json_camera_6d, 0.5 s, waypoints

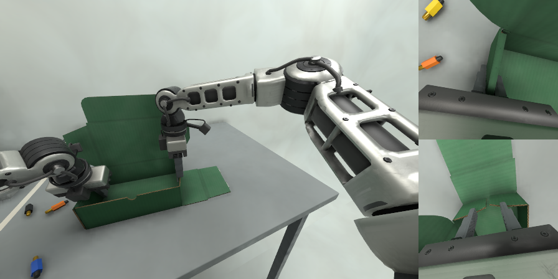R -96 88 440, -1 89 45, 27 44 -86, 47. L -334 166 428, -13 64 76, 96 -12 26, 10. Base. Head -25 27. Camera 358, 0 -90 -44
{"right": {"position": [-0.096, 0.088, 0.440], "rotation": [0.963, -0.112, 0.246, 0.270, 0.438, -0.858], "gripper": 0.047}, "left": {"position": [-0.334, 0.166, 0.428], "rotation": [-0.251, -0.761, 0.598, 0.960, -0.116, 0.256], "gripper": 0.010}, "base": [0.000, 0.000, 0.000], "head": [-0.436, 0.463]}

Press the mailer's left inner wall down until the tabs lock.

{"right": {"position": [-0.095, 0.085, 0.442], "rotation": [0.955, -0.118, 0.271, 0.295, 0.432, -0.853], "gripper": 0.044}, "left": {"position": [-0.336, 0.166, 0.433], "rotation": [-0.243, -0.783, 0.572, 0.961, -0.111, 0.255], "gripper": 0.000}, "base": [0.000, 0.000, 0.000], "head": [-0.436, 0.464]}
